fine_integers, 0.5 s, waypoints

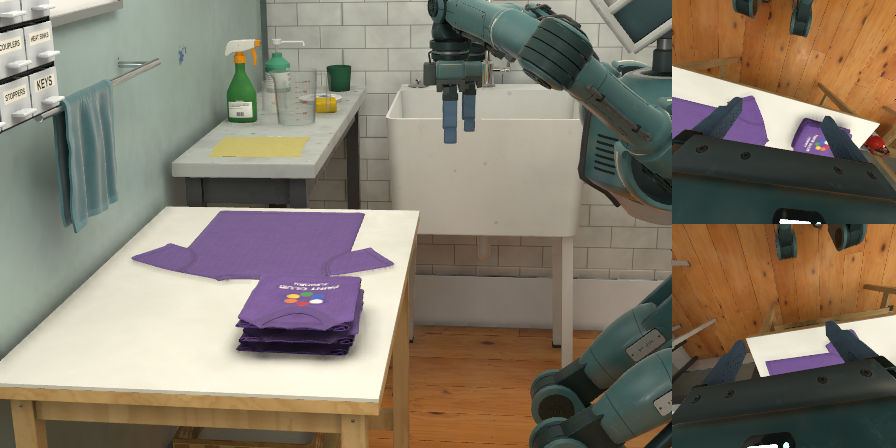R 359 -209 1001, 0 0 -100, 0 100 0, 110. L 404 102 1046, 0 0 -100, 0 100 0, 110. Base. Camera 446 1851 1406, 9 -95 -29, -100 -8 -2
35861,-20917,100072,-3,31400,-25,11000,40365,10180,104564,-20,31395,-32,11000,0,0,0

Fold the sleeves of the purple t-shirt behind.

35946,-21030,99986,-3,31415,1,11000,40455,10049,104528,-19,31409,-2,11000,4218,-5733,-223
